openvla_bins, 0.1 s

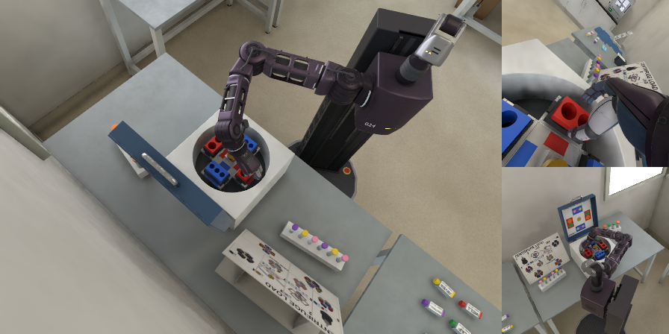R -4 8 1080, -8 37 92, 75 63 -18, 57, tips 13 3 105, 21 72 105, 5 73 106, -9 35 50, -19 34 45. Base. Camera 1932, 10 -38 -92

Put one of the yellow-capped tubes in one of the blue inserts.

136 133 122 127 130 132 174 128 128 128 127 127 128 128 127 127 128 128 128 128 128 128 128 128 128
